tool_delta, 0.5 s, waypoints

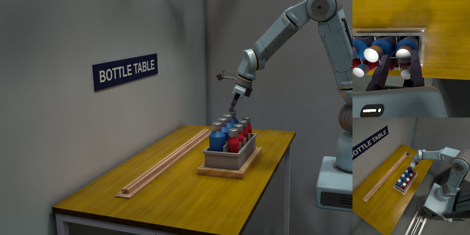R 207 321 1613, -40 91 8, 21 0 98, 40. Base. Camera 515, -1 22 98, 100 4 0

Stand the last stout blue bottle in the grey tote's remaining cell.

R527446439505500488507 B500500500
